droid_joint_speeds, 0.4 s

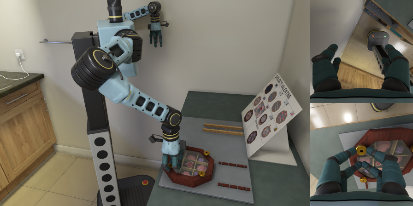R joints 81 123 -131 129 -127 47 146, 174 -453 63, 6 -5 -100, 61 80 0, 18, tips 19 -17 131, 19 18 131, -19 7 127, -19 -4 127. L joints 81 95 -59 129 -75 107 -53, 322 358 376, 0 0 -100, 0 -100 0, 106, tips 19 61 131, 19 -61 131, -19 -61 131, -19 61 131. Torso joints 839. Base. Camera -32 -1072 662, 20 87 -44, 97 -24 -4

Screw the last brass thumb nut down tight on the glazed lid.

[0.57, 0.35, -0.27, -0.01, -0.11, 0.44, 0.78, 0.97, 0.000, 0.000, 0.000, 0.000, 0.000, 0.000, 0.000, 0.000, 0.000, 0.000, 0.000, 0.000, -0.01, 0.00, 0.00, 0.00, 0.00, -0.01, 0.00, 0.05, 0.000, 0.000, 0.000, 0.000, 0.000, 0.000, 0.000, 0.000, 0.000, 0.000, 0.000, 0.000, 0.002, 0.000, 0.000, 0.000]
